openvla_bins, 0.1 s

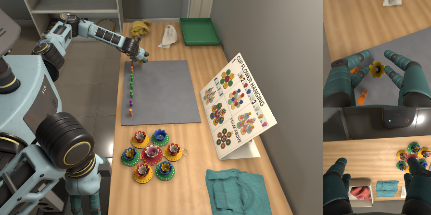R -157 193 510, -3 65 76, -2 -76 65, 112, tips 19 -66 131, 19 66 131, -19 66 131, -19 -66 131. L -121 -297 1296, 16 3 99, 95 25 -17, 25, tips 19 21 131, 19 -21 131, -19 -22 131, -19 22 131. Base. Camera 881, 3 -65 -76

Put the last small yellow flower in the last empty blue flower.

128 128 128 128 128 128 255 128 128 128 128 128 128 128 128 128 128 128 128 128 128 128 128 128 128 58 128 128 128 128 128 128 128 128 128 128 128 128 128 128 128
